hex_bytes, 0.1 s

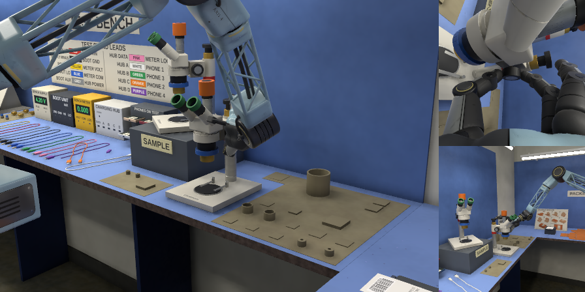R 30 399 1478, -20 29 94, 33 -88 34, 33, tips 0 -30 175, 30 94 176, 0 26 177, -30 95 176. Base. Camera 599, 0 29 96, 100 2 0

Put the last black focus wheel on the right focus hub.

8147FF819800800800E15800800800800800800800800800800800800800800800
